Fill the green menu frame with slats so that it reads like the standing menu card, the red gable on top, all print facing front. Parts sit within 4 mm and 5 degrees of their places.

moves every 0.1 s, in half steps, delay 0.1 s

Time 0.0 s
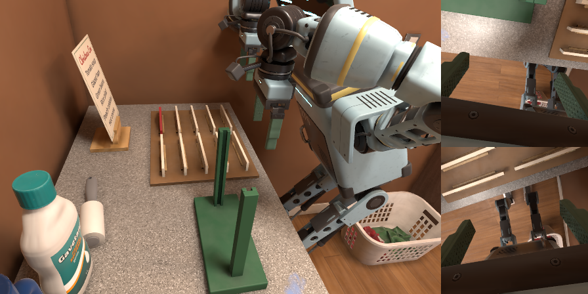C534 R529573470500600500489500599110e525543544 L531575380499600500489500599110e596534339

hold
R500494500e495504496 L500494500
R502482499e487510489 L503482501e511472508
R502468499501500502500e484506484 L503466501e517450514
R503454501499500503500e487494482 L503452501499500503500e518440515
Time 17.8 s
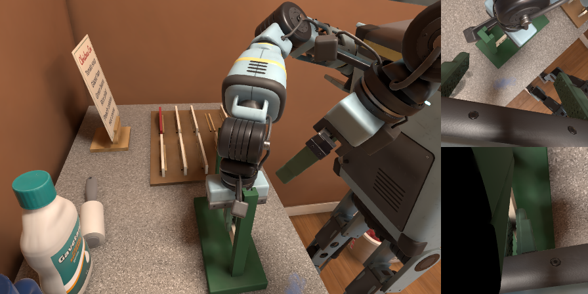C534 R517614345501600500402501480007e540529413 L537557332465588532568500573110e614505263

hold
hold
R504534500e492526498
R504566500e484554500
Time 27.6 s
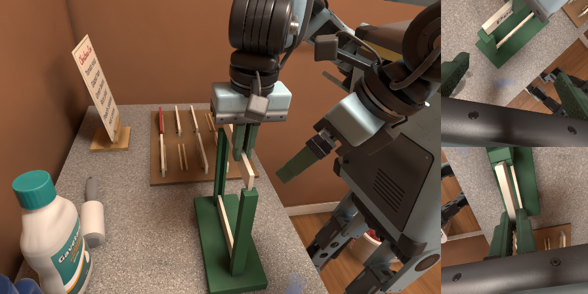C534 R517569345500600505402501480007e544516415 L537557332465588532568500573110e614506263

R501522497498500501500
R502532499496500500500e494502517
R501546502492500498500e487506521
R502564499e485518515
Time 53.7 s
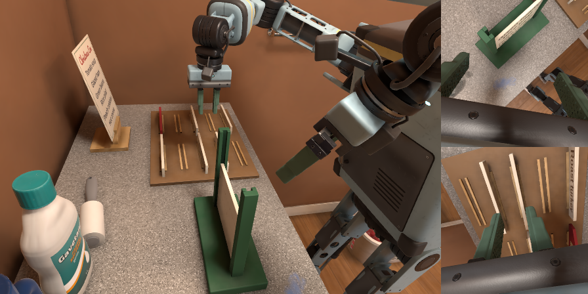C534 R498591431500600500402500480030e542529495 L537557332465588532568500573110e614506263

R481552598e530530554
R481550598e530530550
R481550598e530528545
R481552598500500500500e530528541
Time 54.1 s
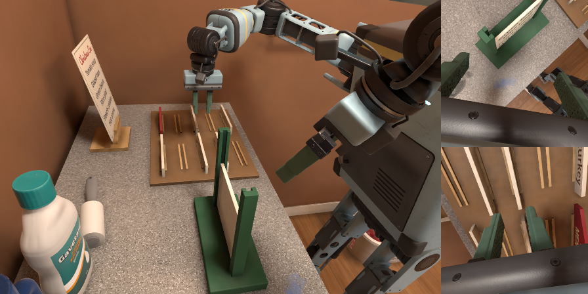C534 R494601450500600500402501480030e546534504 L537557332465588532568500573110e614505263

R479548597
R480550596
R482550590
R485536571
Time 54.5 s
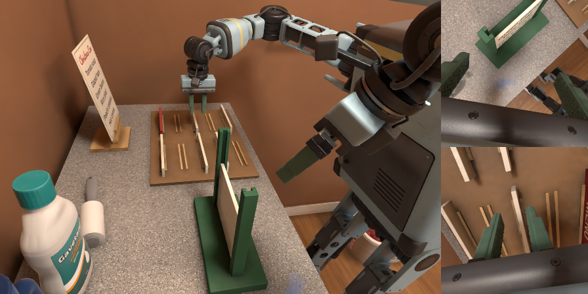C534 R488613473500600500402500480030e553542513 L537557332465588532568500573110e614506263

R490524547
R495512524
hold
hold
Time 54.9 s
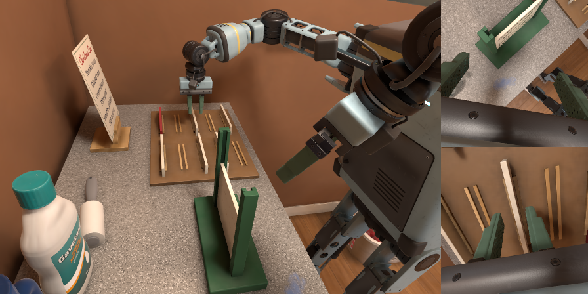C534 R487616480500600500402500480030e554544514 L537557332465588532568500573110e614506263

hold
R500512500
R498526501
R498538501
R500542500
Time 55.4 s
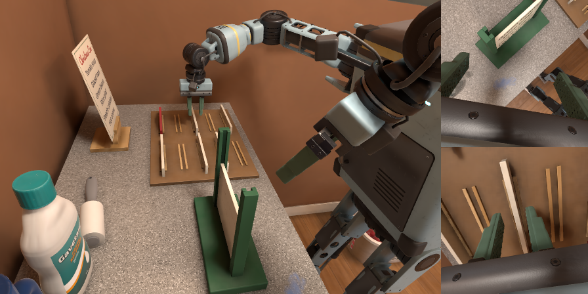C534 R487619480500600500402500480030e553545514 L537557332465588532568500573110e614506263

R502538499
R500528500
R500516500
hold
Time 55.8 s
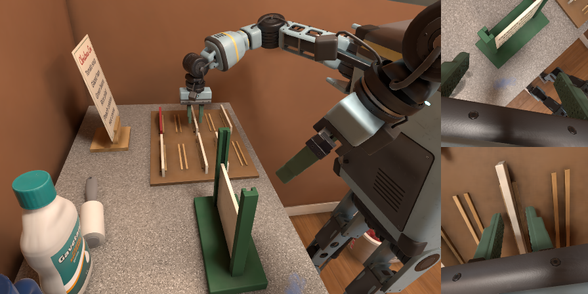C534 R486627480500600500402500480030e552547513 L537557332465588532568500573110e614506263

hold
R500500500500500500470
hold
hold
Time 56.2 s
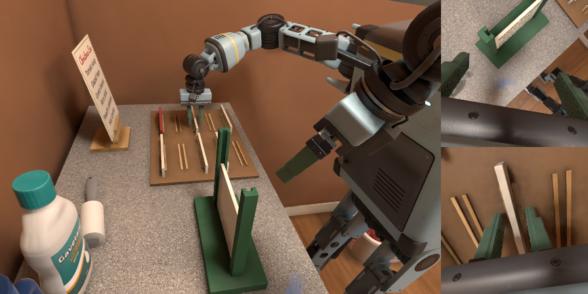C534 R486628480500600500402500480014e552548513 L537557332465588532568500573110e614506263

hold
hold
hold
R500496500
R500480500
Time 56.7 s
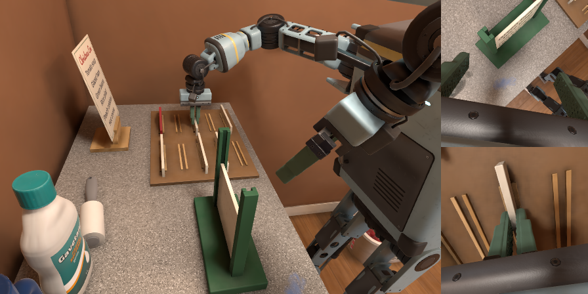C534 R486628480500600500402500480007e552548513 L537557332465588532568500573110e614506263

R501460497e506480503
R501434486e505470502
R505416472
R510418448
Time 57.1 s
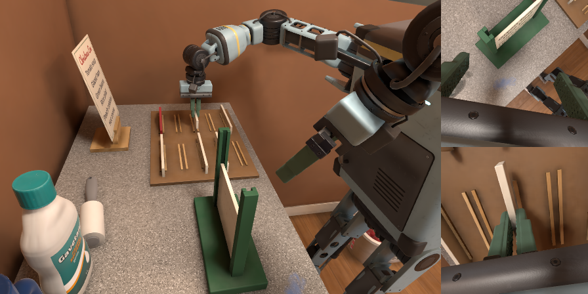C534 R487614477500600500402500480007e553542513 L537557332465588532568500573110e614506263

R514426428502500499500
R516434418
R517438415
R518440414500500500500e480460468
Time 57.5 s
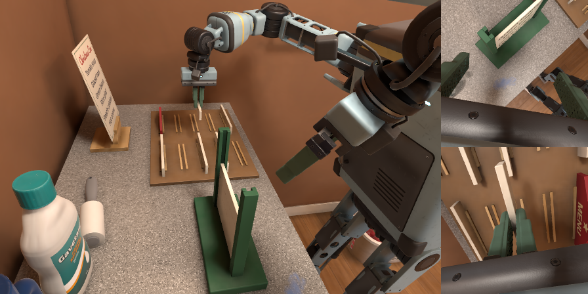C534 R491600460500600501402500480007e550536509 L537557332465588532568500573110e614506263

R517438415502500499500e476460461
R518438417e477460458
R517440415502500499500e477462455
R517438415
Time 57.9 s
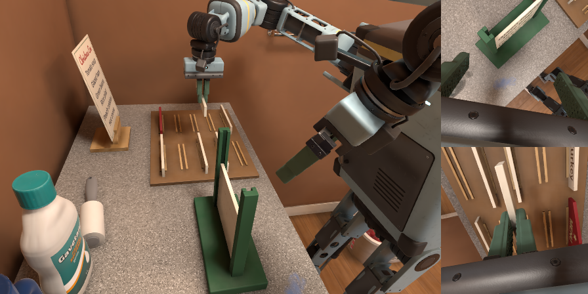C534 R496586442500600502402501480007e545527500 L537557332465588532568500573110e614506263

R517438415
R518440417501500502500
R518440417
R517440415502500499500
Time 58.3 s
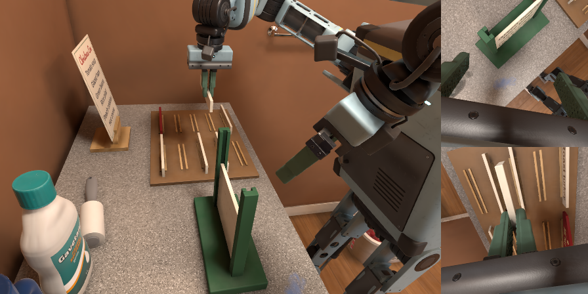C534 R500573424499600503402500480007e541519488 L537557332465588532568500573110e614505263

R516444411
R516454406
R517464403e489468419
R518474401501500502500
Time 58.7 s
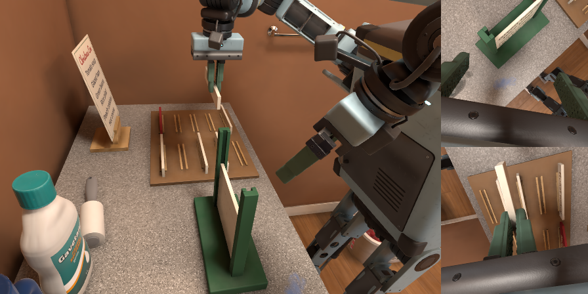C534 R505562403501600504402501480007e538512471 L537557332465588532568500573110e614505263

R518484398
R519492395
R517498396
R517500396
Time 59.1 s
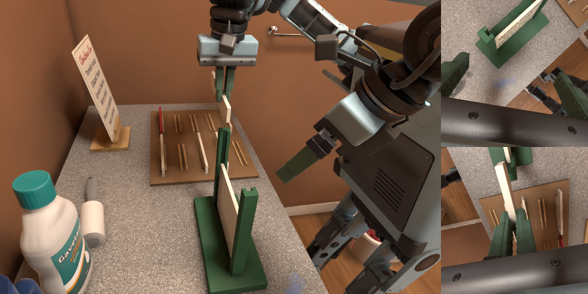C534 R509560381500600505402501480007e537510451 L537557332465588532568500573110e614506263

R516500394
R516500394
R517500396
R518506401
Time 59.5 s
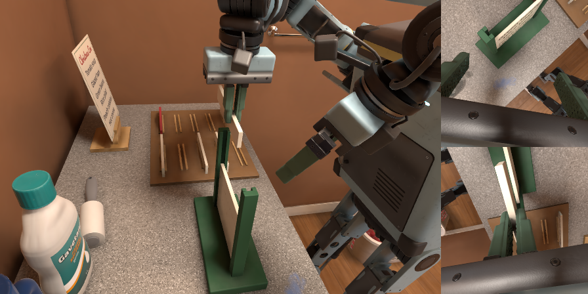C534 R513560361500600505402501480007e539511434 L537557332465588532568500573110e614506263

R516512413
R509522447
R503530477
R498522497
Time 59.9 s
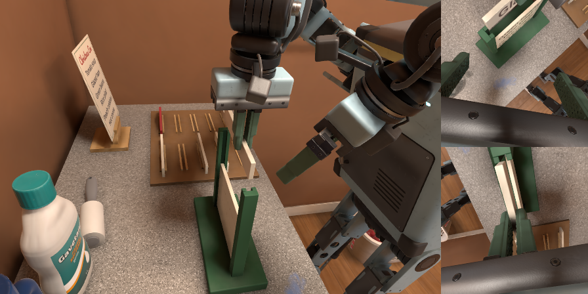C534 R517565345500600505402501480007e543517415 L537557332465588532568500573110e614506263

hold
hold
hold
R503508501
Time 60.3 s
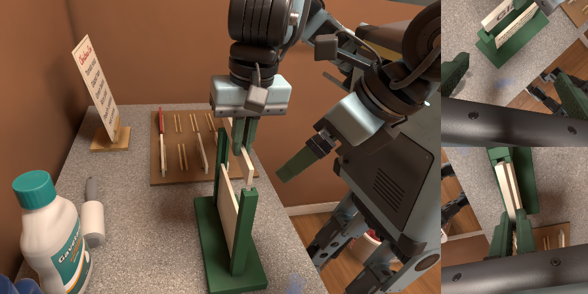C534 R517566345500600504402501480007e543517416 L537557332465588532568500573110e614506263

R504514500
R503518496
R502518495
R502518495498498501500
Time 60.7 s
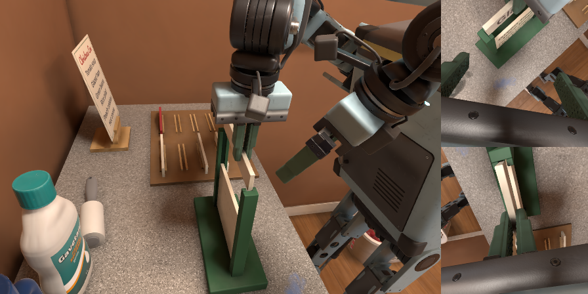C534 R517569345500600505402501480007e542518416 L537557332465588532568500573110e614506263

R501520497
R502532499495500498500
R503544501492500498500
R503552501
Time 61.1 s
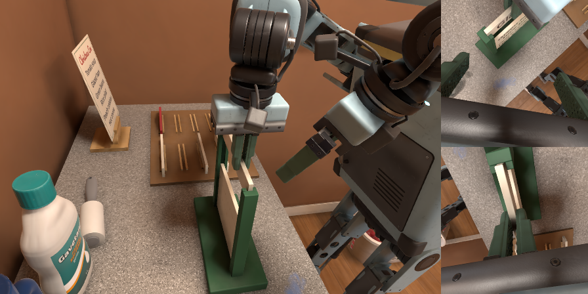C534 R517576345500600501402500480007e540521419 L537557332465588532568500573110e614506263

R503554501
R502556499
R503554501
R503542501
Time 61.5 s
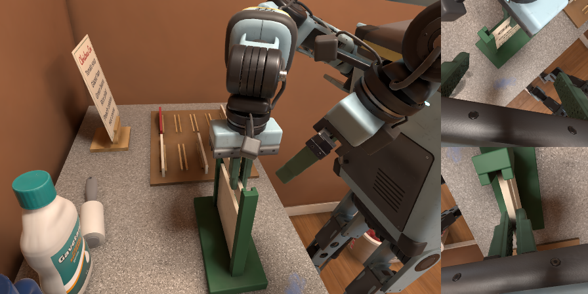C534 R517586345500600500402500480007e538524420 L537557332465588532568500573110e614506263

R503526498
R503512498
hold
R503502501
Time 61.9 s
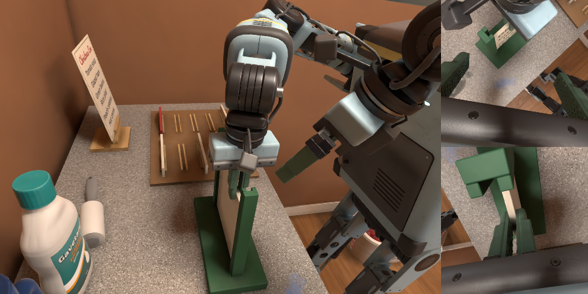C534 R517591345500600500402500480007e537527419 L537557332465588532568500573110e614506263

hold
R503502501500500500523
hold
hold
hold
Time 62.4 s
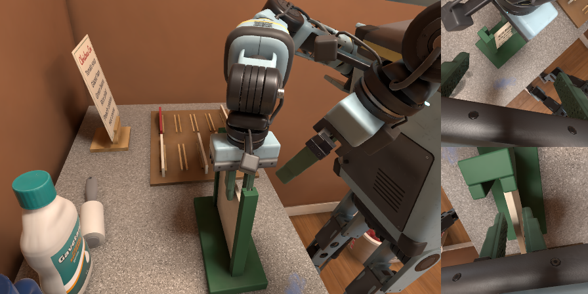C534 R518591345500600500402500480028e537527420 L537557332465588532568500573110e614506263

R500496500
R499480503
R498458508
R493436532
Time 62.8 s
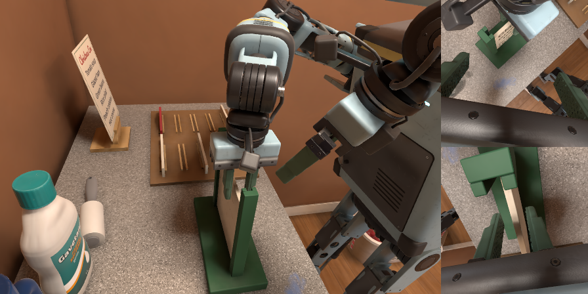C534 R517588346500600500402500480030e537525421 L537557332465588532568500573110e614506263

R488426557
R486426577
R486434586
R484450594
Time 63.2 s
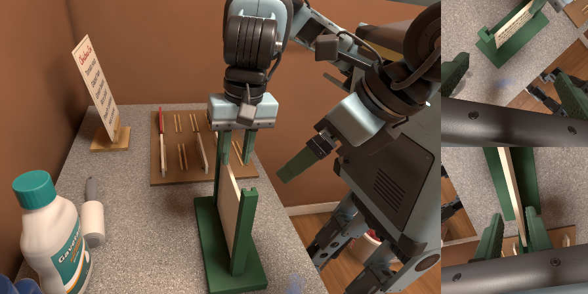C534 R514573359500600500402500480030e536516435 L537557332465588532568500573110e614506263

R483468601
R484492606e502488598
R488514605e504498597
R496542594e502512589
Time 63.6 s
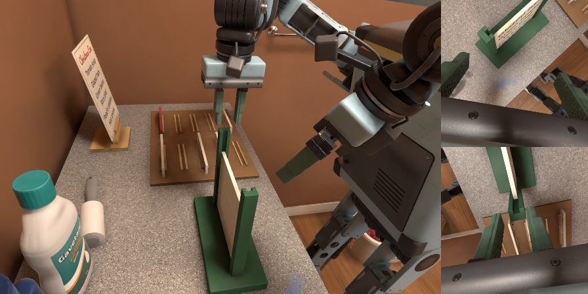C534 R510568381500600500402500480030e536513457 L537557332465588533568500573110e614505263

R502566586
R506578577
R509578573
R511582572
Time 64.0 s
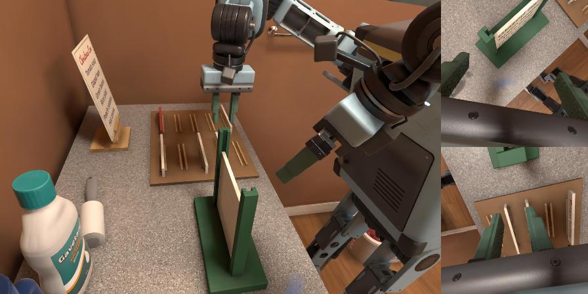C534 R510582399500600500402500480030e536520474 L537557332465588532568500573110e614506263

R511584572
R509584573
R509582573
R511580572
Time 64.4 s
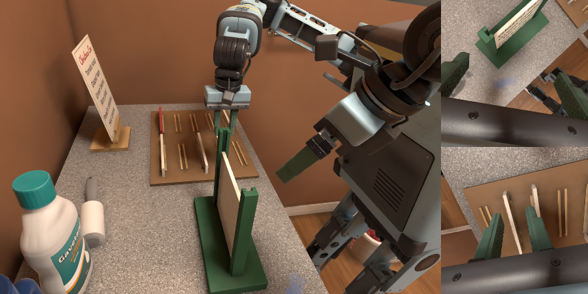C534 R512600415500600500402500480030e537529487 L537557332465588532568500573110e614506263

R510576568e518532549
R508558551
R505538534
R503520517
